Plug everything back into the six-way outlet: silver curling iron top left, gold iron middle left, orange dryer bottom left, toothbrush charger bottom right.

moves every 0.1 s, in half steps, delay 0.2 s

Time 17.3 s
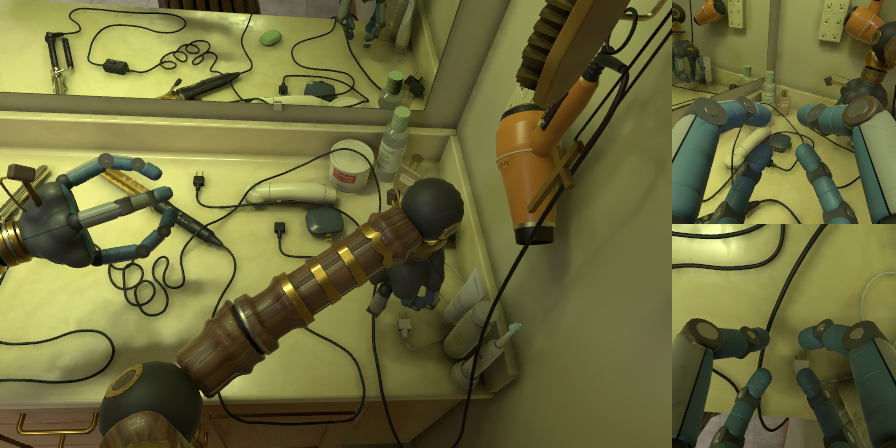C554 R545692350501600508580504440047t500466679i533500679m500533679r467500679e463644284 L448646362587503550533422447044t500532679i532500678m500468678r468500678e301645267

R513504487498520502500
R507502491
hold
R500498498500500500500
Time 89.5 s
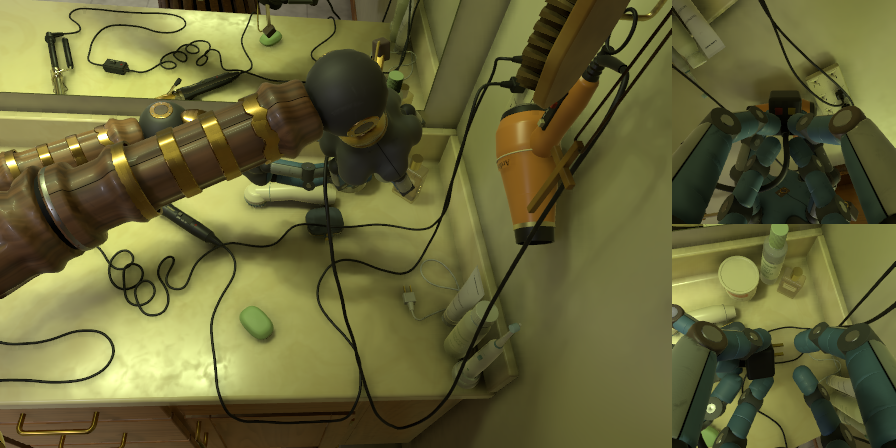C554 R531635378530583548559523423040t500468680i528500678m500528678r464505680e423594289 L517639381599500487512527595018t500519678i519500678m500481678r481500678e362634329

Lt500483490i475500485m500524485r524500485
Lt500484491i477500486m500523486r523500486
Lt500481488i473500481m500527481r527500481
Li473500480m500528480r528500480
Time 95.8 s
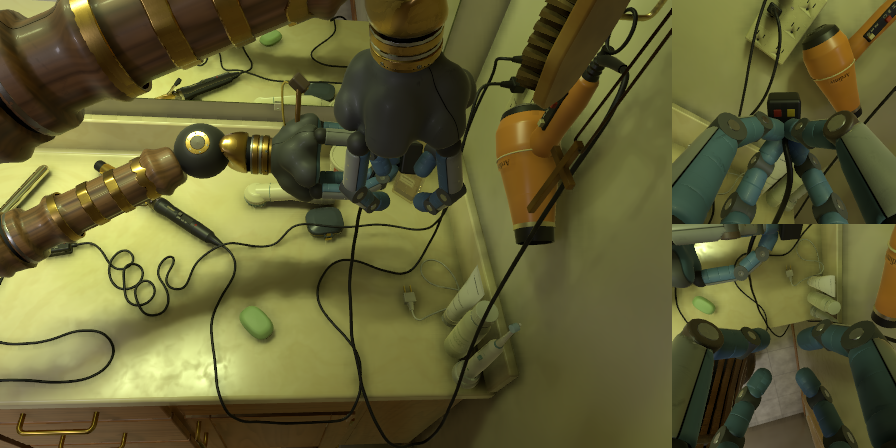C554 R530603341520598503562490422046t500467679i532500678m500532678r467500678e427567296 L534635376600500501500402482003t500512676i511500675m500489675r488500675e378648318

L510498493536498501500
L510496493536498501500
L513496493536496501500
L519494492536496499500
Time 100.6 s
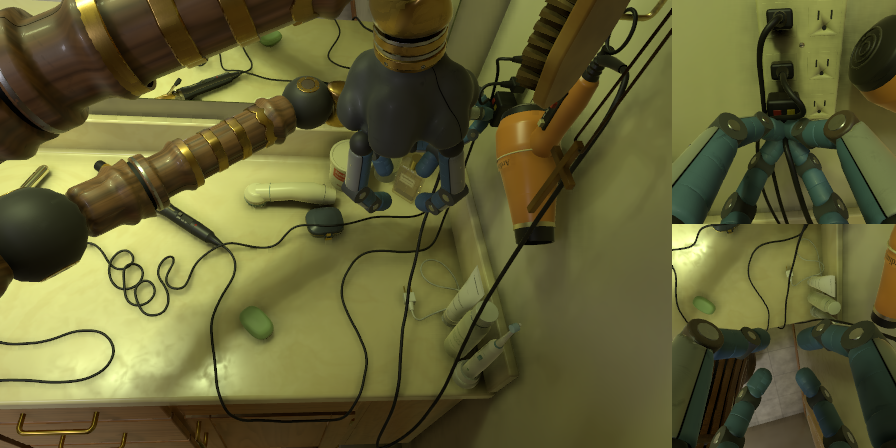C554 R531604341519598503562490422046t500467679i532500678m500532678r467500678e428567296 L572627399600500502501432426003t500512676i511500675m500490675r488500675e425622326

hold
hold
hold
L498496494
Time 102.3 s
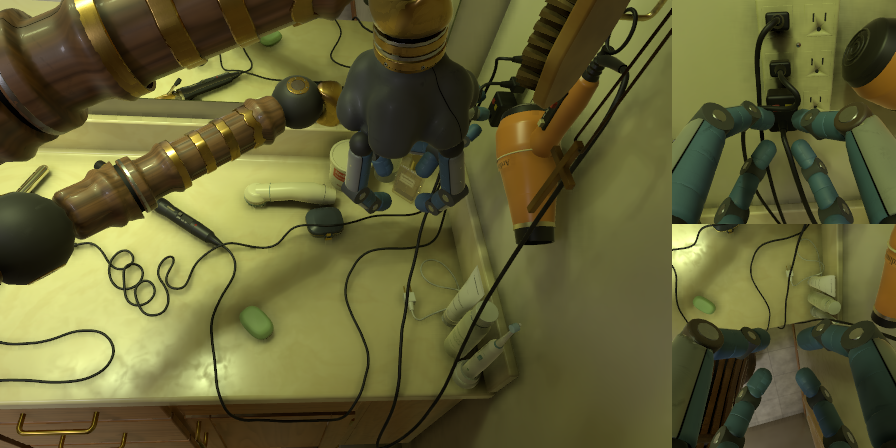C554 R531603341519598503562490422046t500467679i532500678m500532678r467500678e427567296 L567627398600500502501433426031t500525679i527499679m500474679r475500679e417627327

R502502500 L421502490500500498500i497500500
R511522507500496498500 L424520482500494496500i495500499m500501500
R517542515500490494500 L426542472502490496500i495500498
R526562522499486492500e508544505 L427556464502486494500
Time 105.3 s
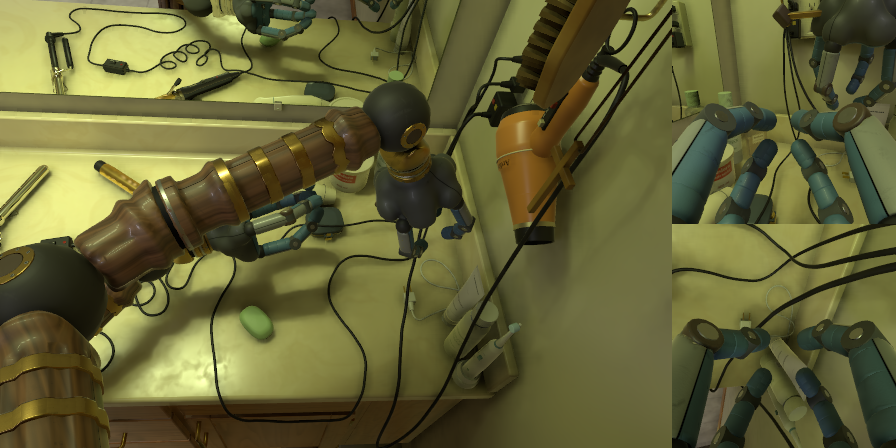C554 R557661365539592509583469454046t500467679i532500678m500532678r467500678e444606299 L505663376592484536516432429028t500524679i524500679m500476679r476500679e380678266

R545562509502500504500e553520514
R522576504501500508500e543522507
R504580502501500510500e534522503
R488576497501500516500
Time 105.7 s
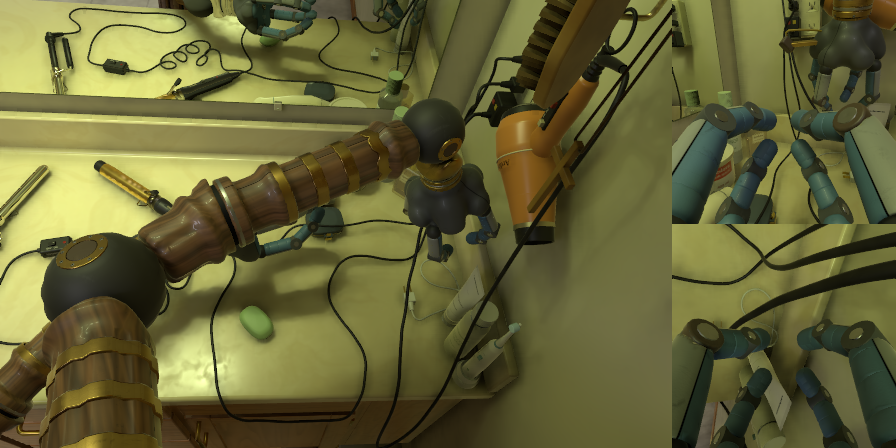C554 R570671368539592508583469454046t500467679i532500678m500532678r467500678e456609304 L505663377592484536517432429028t500524679i524500679m500476679r476500679e380678266

R475568492502500520500
R465556487500498522500
R457544483500498524500t500500501
R458534481500500526500
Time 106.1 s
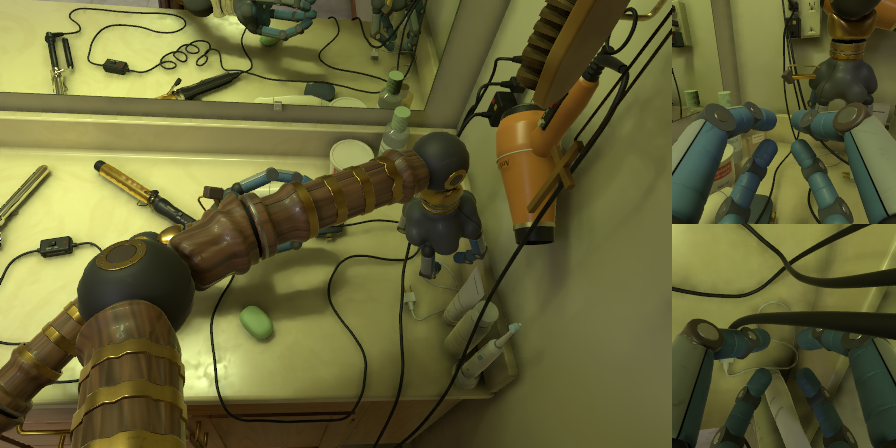C554 R568687368528596508586479454045t500467678i532500678m500532678r467500678e462612305 L505663377592484536517432429028t500524679i524500679m500476679r476500679e380678266

R462526481498500524500
R470520480498500520500e515486509
R477516482499500516500
R487508489t500499500
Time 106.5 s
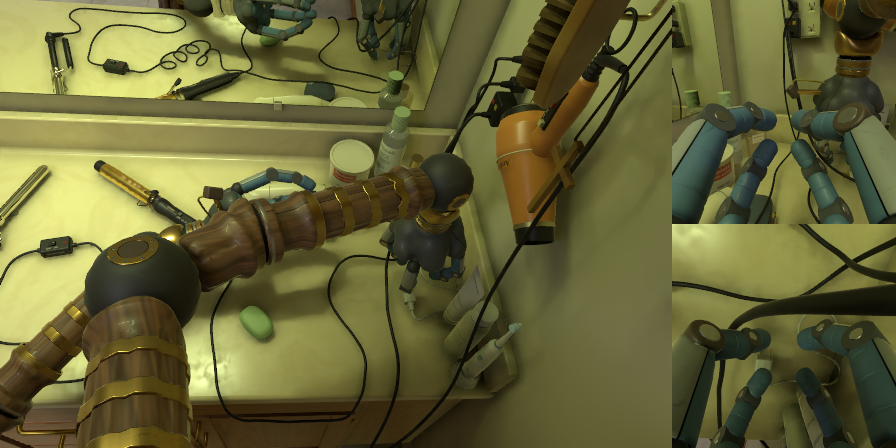C554 R559696365510599507589494454045t500468679i532500678m500532678r467500678e463611306 L505663377592484536516432429028t500524679i524500679m500476679r476500679e380678266

hold
hold
hold
Rt500499500
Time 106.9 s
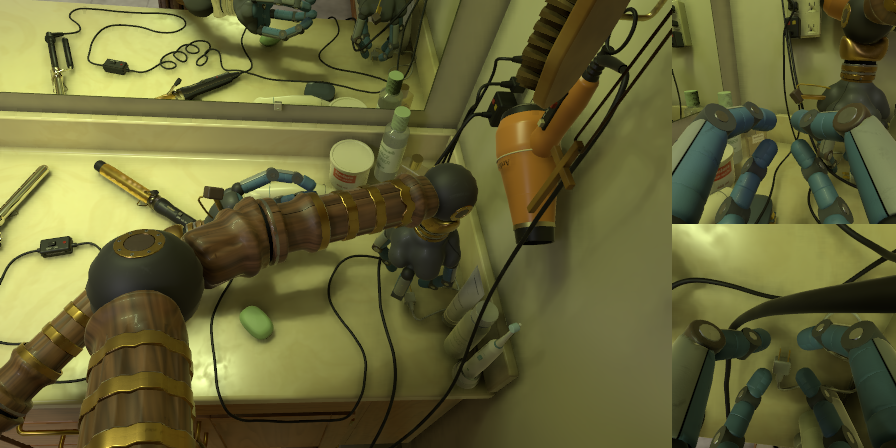C554 R555698363503600507589501454045t500468679i532500678m500532678r467500678e464609306 L505663377592484536517432429028t500524679i524500679m500476679r476500679e380677266

R502500496500500502500
R503506492498498506500
R505514488499498508500
R505524490
R502532494500500502500t500503500i498500500m500498500r502500500
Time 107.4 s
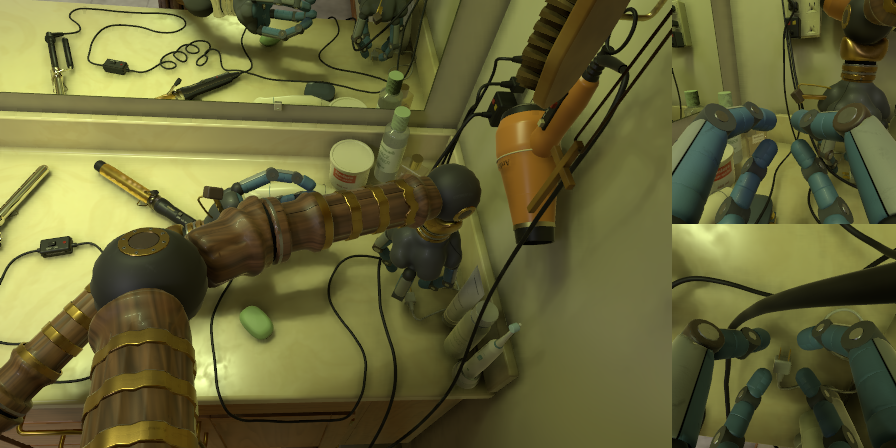C554 R555699362501600507589503455046t500467679i532500678m500532678r467500678e465609307 L505663377592484536516432429028t500524679i524500679m500476679r476500679e380677266

R500532498t500505500i496500500m500496500r508500500
R498528500r504500500
R498516500t500505500i496500500m500496500r505500500
Rt500504500i496500500m500501500r499500500
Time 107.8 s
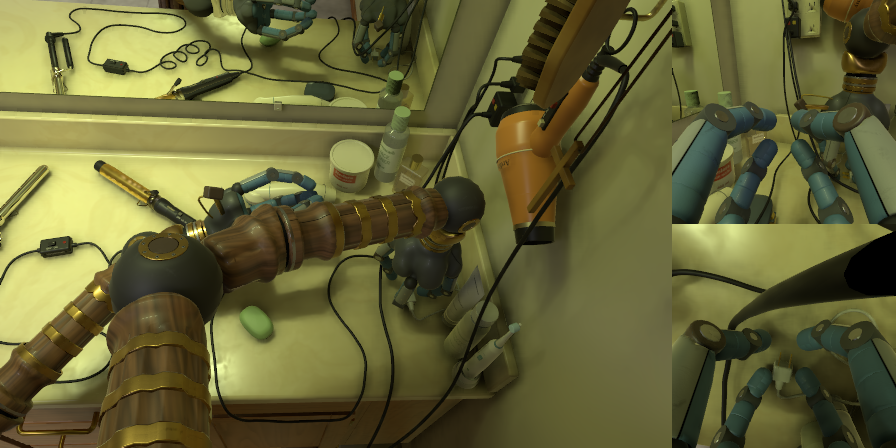C554 R556705361498600506589505455042t500470679i531500678m500531679r469500679e469612307 L505663377592484536517432429028t500524679i524500679m500476679r476500679e380677266

Rt500504500i496500500
Rt500499500i499500500m500499500r501500500
Rt500502499i497500498m500494498r506500498
Rt500505497i493500496m500489496r511500496
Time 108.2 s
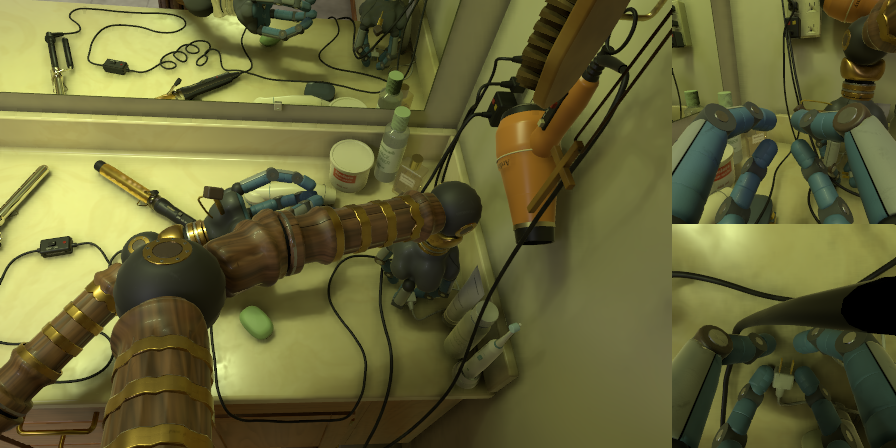C554 R556707361498600507589505455035t500476678i526500678m500530679r471500679e469613306 L505663377592484536517432429028t500524679i524500679m500476679r476500679e380677266

Rt500508496i489500495m499486494r514501494
hold
hold
Rt500501500m496491496r509504496
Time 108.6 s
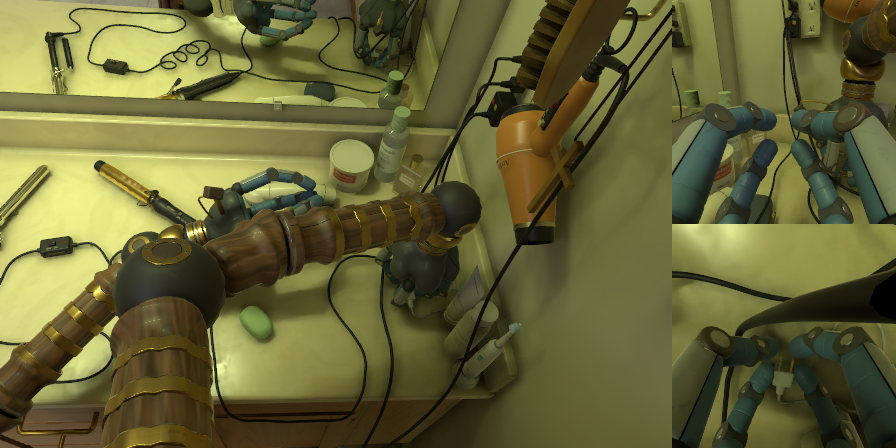C554 R556707361498600507589505455025t500481676i520500675m503525677r476497677e469613306 L505663377592484536517432429028t500524679i524500679m500476679r476500679e380677266

Rt500501500
R500492498r509505495 L502498496500498498500t500501500m500499500
R498470500t500501500i499500500m495491496r509505496e499482508 L509496487500494498500
R496446502 L514494479498488500500
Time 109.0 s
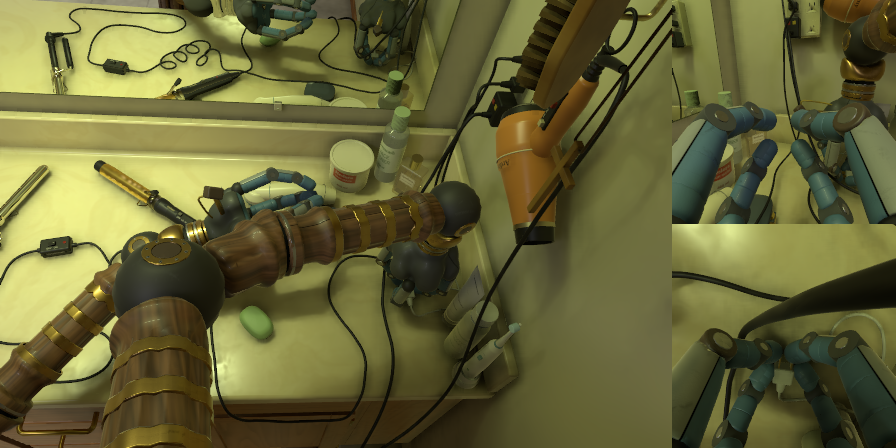C554 R556707361498600506589505455019t500484674i515500673m505522676r478495677e469613306 L505663377592484536517432429028t500524679i524500679m500476679r476500679e380677266

R496428504r509505496 L520490470498484498500
R496418504i499500499m495491496 L522490468498482498500
R496408504t500501500e493454515 L520494472498486498500
R498402502t500491505i510500506m496502503r497504503e495448516 L513494481500490498500
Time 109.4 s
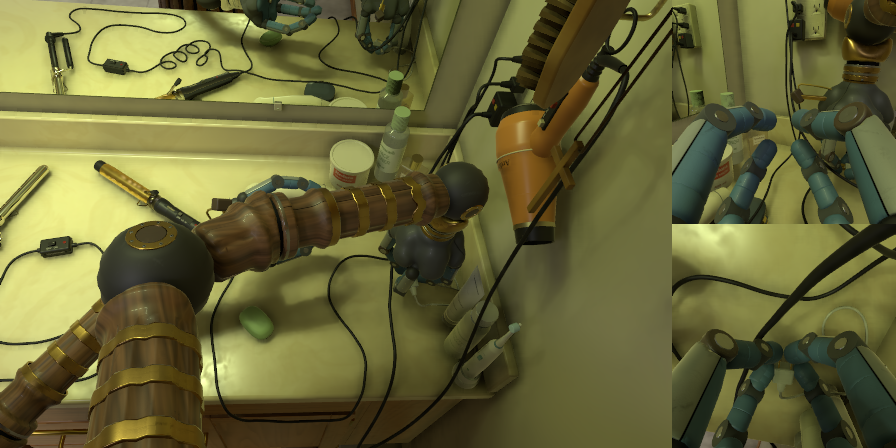C554 R555695362498600507589505455017t500485674i514500673m506522676r479495677e466608308 L509662373588484545522431431030t500525679i524500679m500475679r476500679e382679260

R496400500498506500500m495503504r497505503e493450513 L505496490
R496410496498514498500m494503503r497506502e491458509 L502498496500498500500
R491436493498524494500t500498501m493500501r499506501e482474501
R489464491498532494500m493499500r501505500e478488496
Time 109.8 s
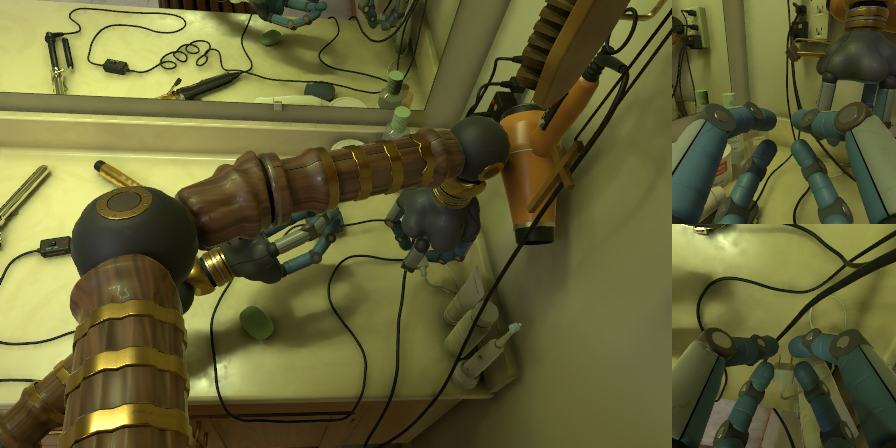C554 R554674363499600507588504452029t500477679i522500678m503526680r475498680e463597310 L511661370585483550526430433030t500525679i524500679m500475679r476500679e384680255

R487474493498536494500m494498499e480490496
R490476495500536494500m495496498r504504498e484490497
R488478499500536494500r505503498e482492495
R486480503500536496500m496494498r506503497e484492495
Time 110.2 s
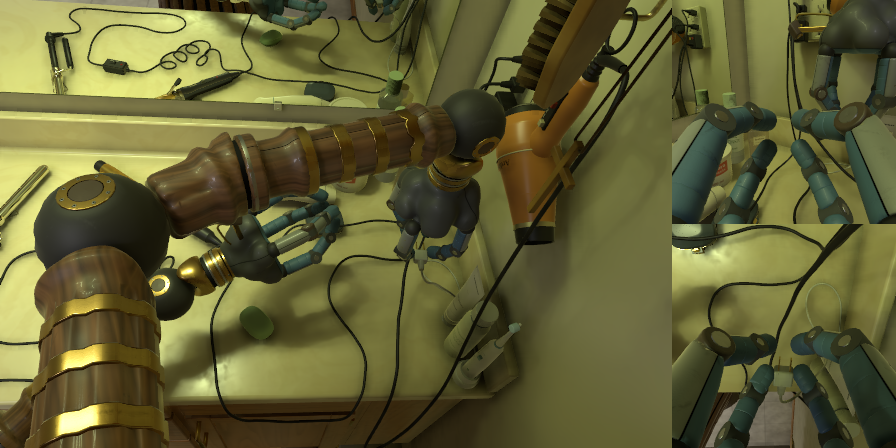C554 R553665362504600505573500432032t500476679i524500679m499528681r472500681e458593310 L511661370585483551526430433030t500525679i524500679m500475679r476500679e384679255

R482480505502536496500m497494497r507503497e486490497
R483482509502536496500m497493497r508503496
R483482513502536498500m497493496r508503496
R481484518502536500500m496493496r509503496
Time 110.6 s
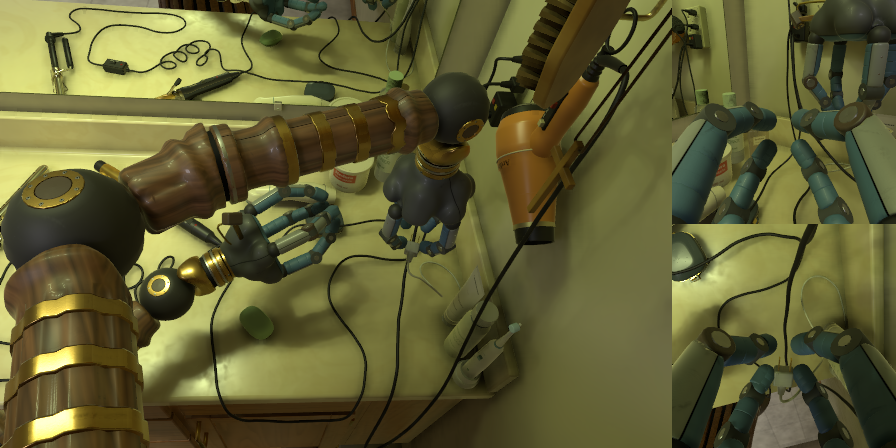C554 R549661363509600504552499415031t500476679i524500679m500527681r472500681e453590308 L511661370585483551526430433030t500525679i524500679m500475679r476500679e384680255

R481486520502536500500m496492496r509503496
R480488524504534500500r509504496
R478488528504534502500r510504496
R476488532504536504500m494492497r510505496e506480506
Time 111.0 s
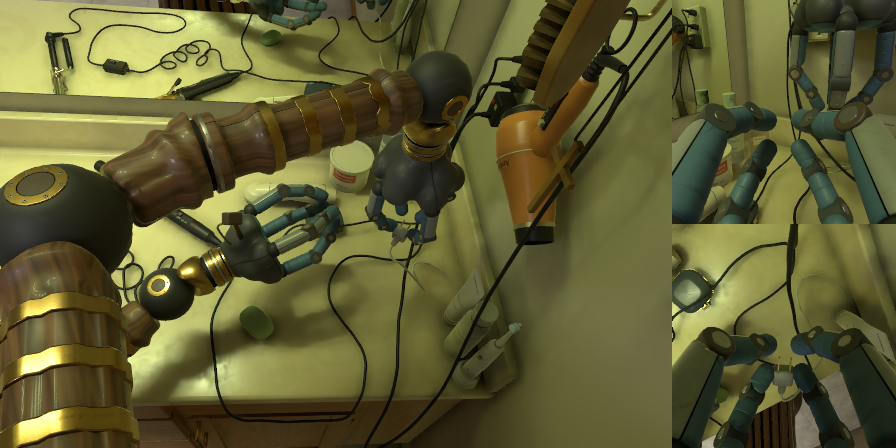C554 R546658367511599503526500404030t500476679i524500679m501526679r474499680e451588308 L511661370585483551526430433030t500525679i524500679m500475679r476500679e384680255

R477490536504536504500m494492497e513478509
R477494538504536504500m494491496r510505495
R477494542504534506500m493491496
R477494540504530506500r510506495
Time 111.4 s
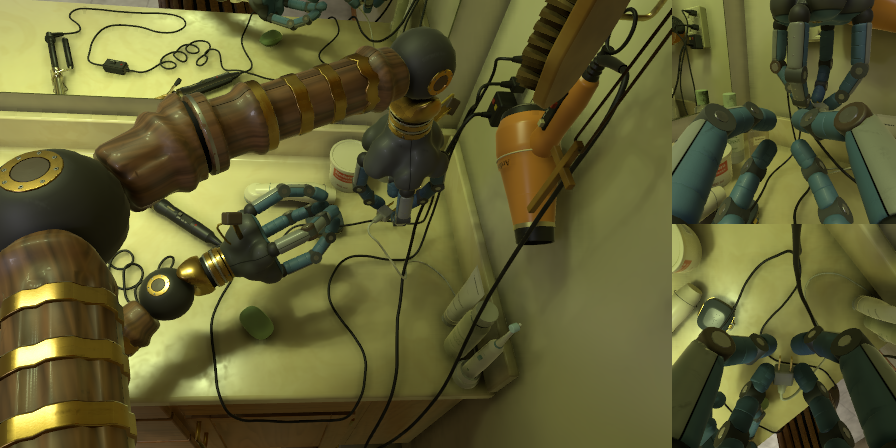C554 R540656375509600503499503400029t500476679i524500679m502526680r475499680e451584309 L511661370585483551526430433030t500525679i524500679m500475679r476500679e384679255

R482496531502524506500m493491495r510506495
R488498521502518504500m492490495
R495498508r510507495
hold
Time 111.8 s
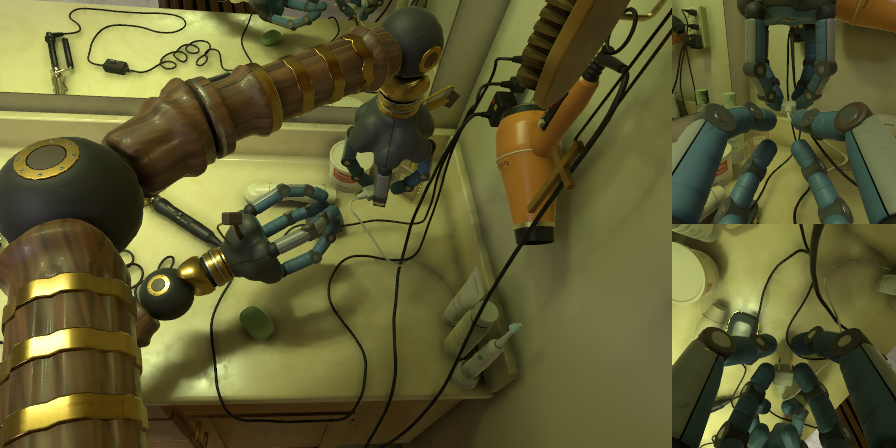C554 R536656383506600503478504403029t500476679i524500679m502525679r475499679e454582310 L511661370585483551526430433030t500525679i524500679m500475679r476500679e384680255

Rm491490495r511507495
Rr511508495
R500498498 L500496498502500502500
Rr512508494 L500496504504504506500
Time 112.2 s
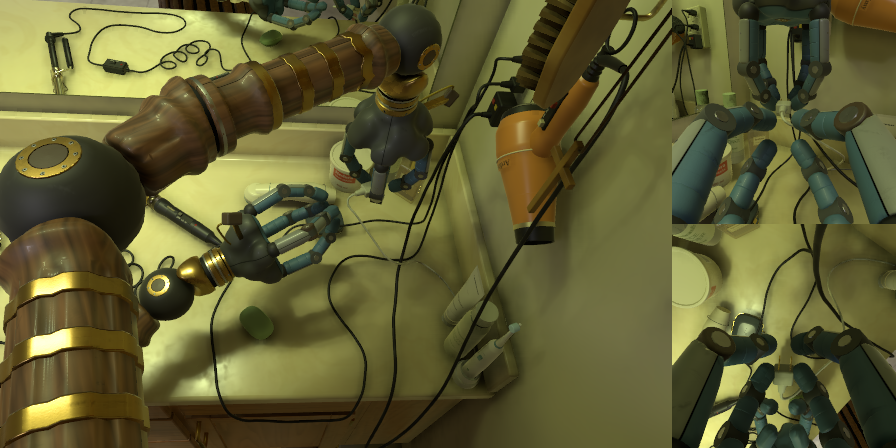C554 R535656384506600503476505403029t500476679i524500679m502525679r475499679e454582310 L511661370585483551526430433030t500525679i524500679m500475679r476500679e384680255

Rm490489495 L503496510505506512500
Rr512509494 L503496514507508515500
L503496516507508515500
Rr513509494 L503498516507508515500
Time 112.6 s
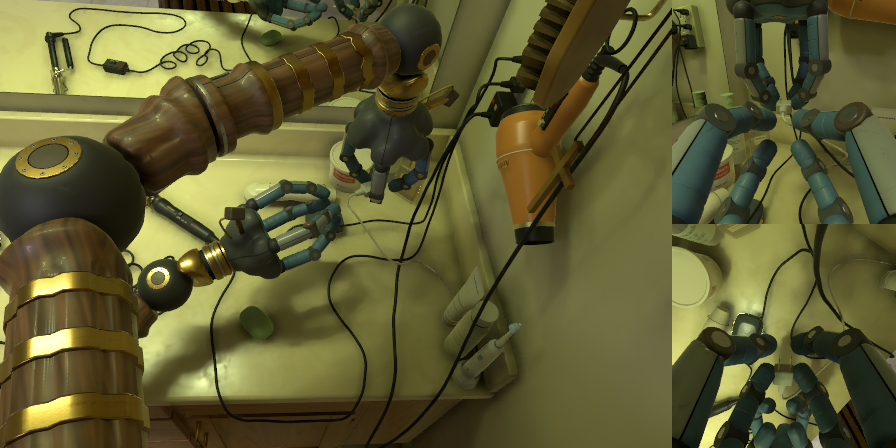C554 R535656384506600503476505403029t500476679i524500679m501525679r475499679e454582310 L512661371587487547528434430030t500525679i524500679m500475679r476500679e383679258

Rm489488494 L507498511505506514500
L513496511503502508500
Rr513509493 L519496509
Rm489487494 L521496506
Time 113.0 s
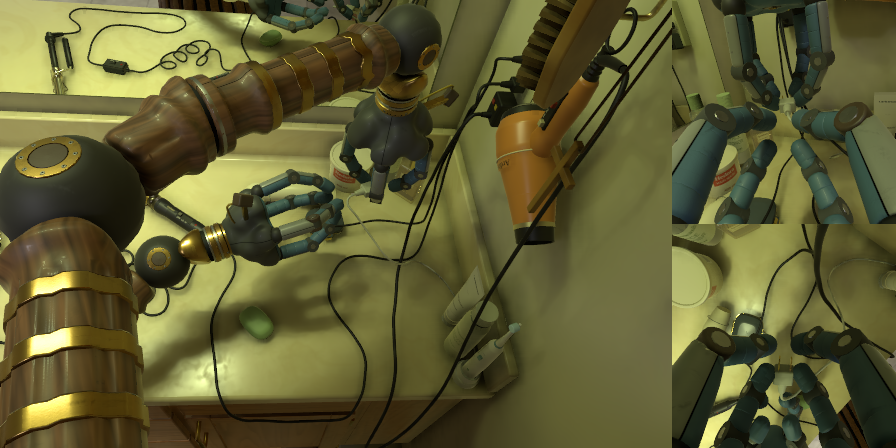C554 R535656384506600503476505403029t500476679i524500679m501525679r475499679e454582310 L513661375590494543531440426030t500525679i524500679m500475679r476500679e381677266

Rr514510493 L523496506
Rr514510493 L520496504496502498500
Rm488487493 L518494503490502497500t500497500i497500500m500503500r503500500
Rm488486493r515510493 L516492501485500493500t500495498i493500497m500508497r507500497
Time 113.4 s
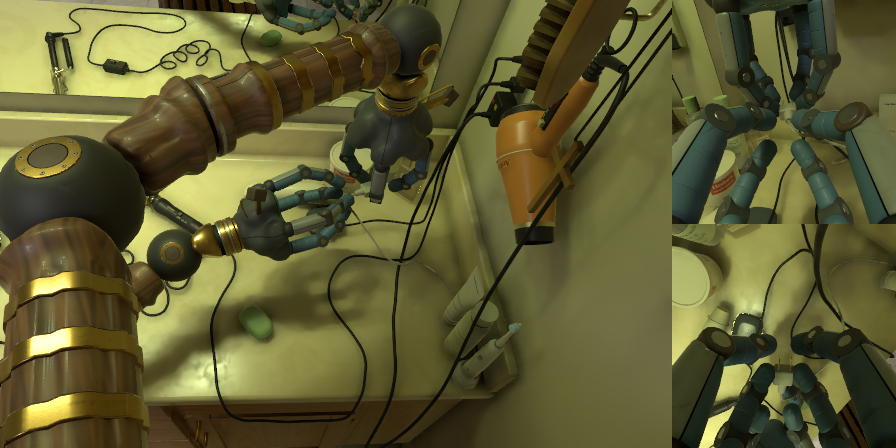C554 R535656384506600503476505403029t500476679i524500679m501525680r475499679e454582310 L518661377590495542531440426030t500525679i524500679m500475679r476500679e381676272

L516492499485500493500t500499500i499500500m500501500r501500500
Rr515511492 L516492497485500493500t500495500i496500500m500505500r505500500
Rr516511492 L512492499490500495500
Rm488486492 L512496499t500495500m500504500
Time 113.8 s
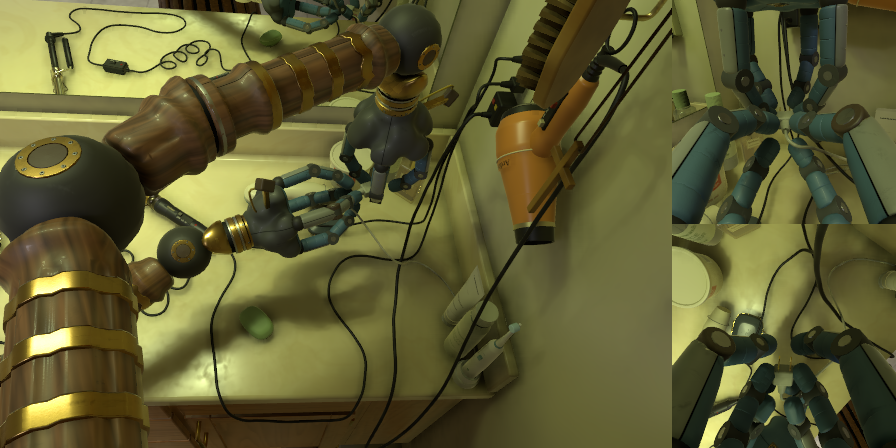C554 R535656384506600503476505403029t500476679i524500679m501525679r475499680e454582310 L522659378590495542527431433023t500522678i520500678m500480678r479500678e382675276

Rm488485492r516511491 L508498501498500500500t500497498i496500498m500505497r505500497
Lt500489494i484500492m500517491r517500491
Rm487485492r517511491 Lt500500501i498500501m500501501r501500501
Lt500496498i494500497m500506497r506500497
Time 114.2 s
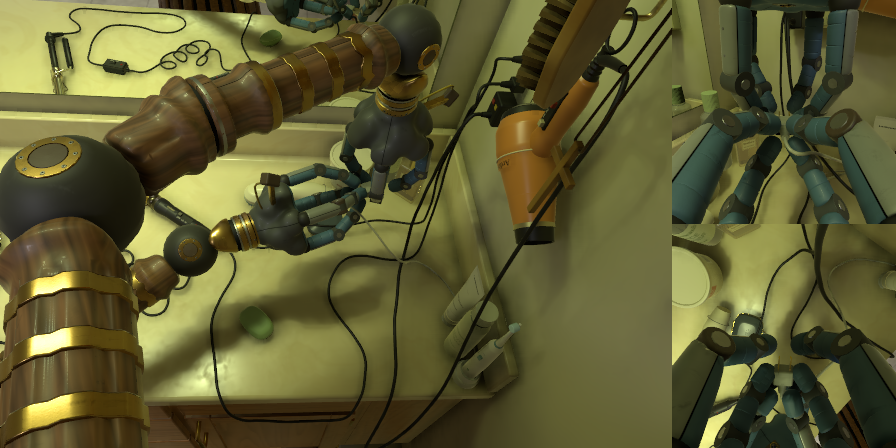C554 R535656384506600503476505403029t500476679i524500679m501525679r475499679e454582310 L524659378590495542526428436012t500516678i517500678m500484677r484500677e383674278

Rr517512491 Lt500489494i486500491m500515491r516500490
Lt500484490i479500485m500522485r523500485
Rm487484491 L502498498i480500487m500520487
Rr518512491
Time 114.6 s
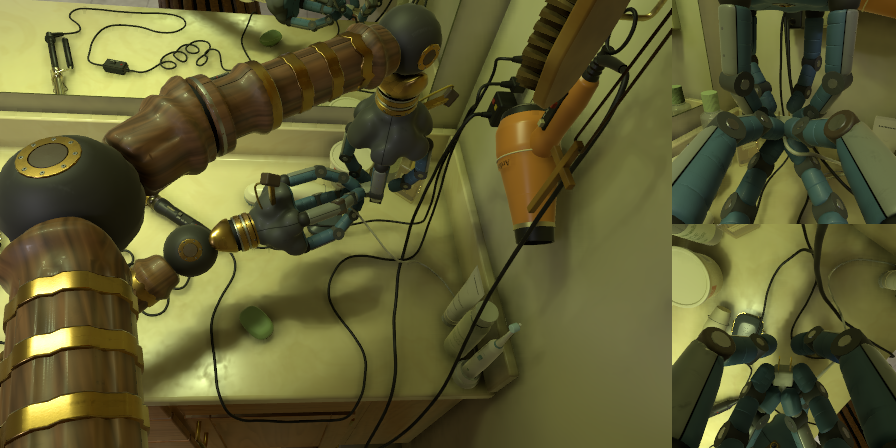C554 R535656384506600503476505403029t500476679i524500679m501525679r475499679e454582310 L524659378590495542526428435003t500512676i512500675m500489676r489500676e383674278

Rr518512490 Lt500485491i480500487m500521486r521500486
Rm486484491 Li479500486r522500485
Rr519513490 Lm500522485
Lt500484490i478500485r523500484
Lm500523484r524500484
Rm486483491 Lt500483489i477500484m500524483r525500483
Rm486483490r520513489 Li476500483
Rt500496500i504500500m485487491r516513490 Lt500482488m500525482r526500481
Rt500491500i509500500m485493491r509514491 Li475500482m500526482
Rt500490500i510500500m485496492r507514491 Li474500482m500526481r527500481
Rm485497493r506514492 Lt500481487i473500480m500528480r528500479
Rm487497494r505513493 Lt500480487m500528479r529500479
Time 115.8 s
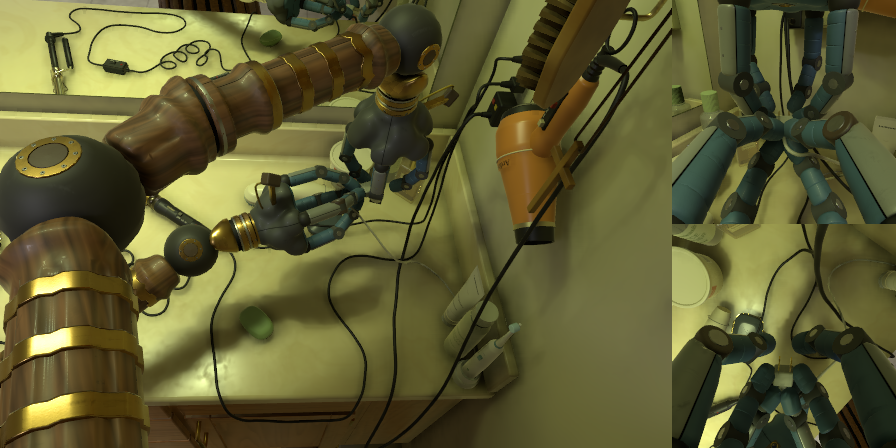C554 R535656384506600503476505403033t500473679i527500679m500526678r474499678e454582310 L524659378590495542526428435003t500512676i511500675m500489676r489500676e383674278

Rm488497496r505512495
Rm489497497r505511496 L504500498500500500500
Rm490498499r504510498
R496496496500500502500r503510498 L504500500
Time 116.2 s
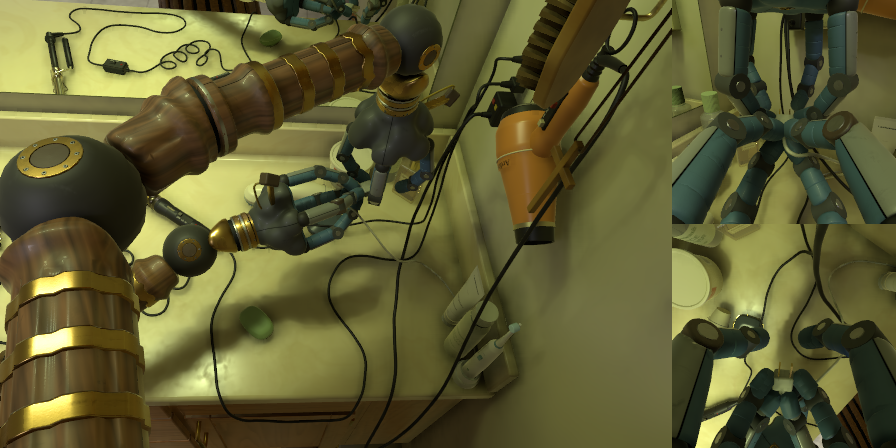C554 R536656384506600504476505403044t500466679i534500679m497529675r471502675e454582310 L523659378590495542526428435002t500511676i511500675m500489676r489500676e383674278

Rm491498500r503509499
R498490496m492498500r502509500
R504470500m493499501r501509500
R512446499r501508500e519468511
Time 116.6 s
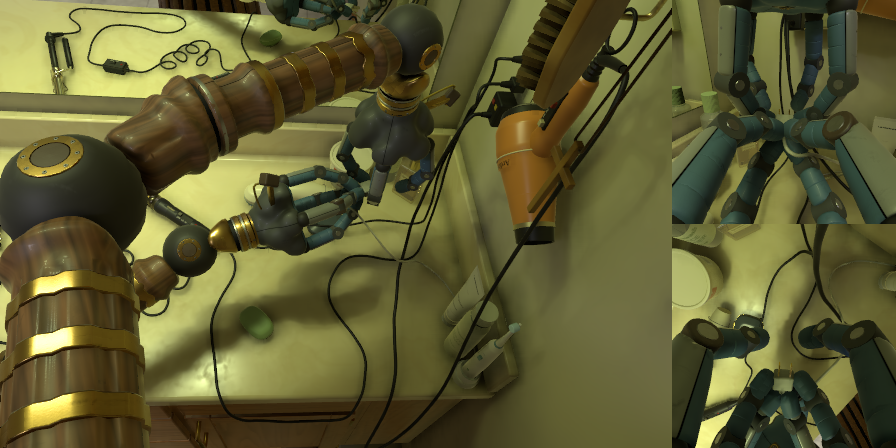C554 R536656384506600504476505403046t500466679i534500679m495531676r471502676e455582310 L523659378590494542526428435002t500511676i511500675m500489676r489499676e383674278

R517428493m495497499e519462511
R516428477498500498500m506500501r499496501e504466504
R505444441496500496500m510502502r497491502e475480492
R493464410494500496500m510503501r496491502e455494483 Le497496510
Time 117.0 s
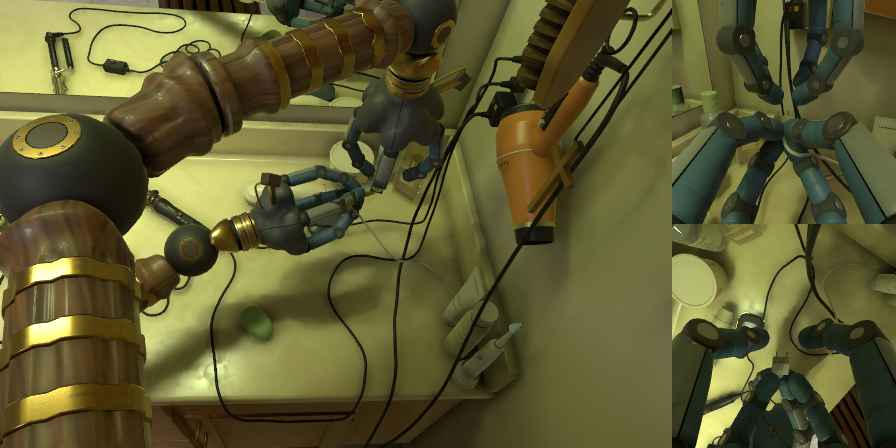C554 R538646384505600504476505403045t500466679i534500679m488531677r470510677e456576311 L524659378590494542526428435002t500511676i511500675m500489676r489499676e383673279

R486474397492502497500m506502501e446502476
R484480395492502497500e450508476 L502490498500502500500
R486490393490500497500e456512477 L510470503500510502500
R486496395490500499500e456512475 L523444510500520504500
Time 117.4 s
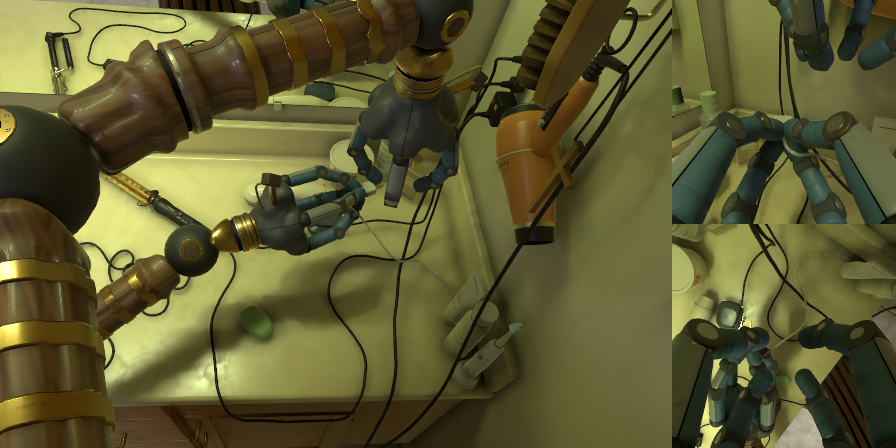C554 R538637368508600501475502403048t500466679i534500679m499533679r467501678e446573308 L524659378590495542526428435002t500511676i511500675m500489676r489499676e383673279

R484502397492502499500e462514477 L533424513500530504500
R487504405492502499500e464516477 L539410515500534504500
R488506425492500499500e477510484 L541402515500536506500
R492506446494500500500e487506491 L547408512500534506500
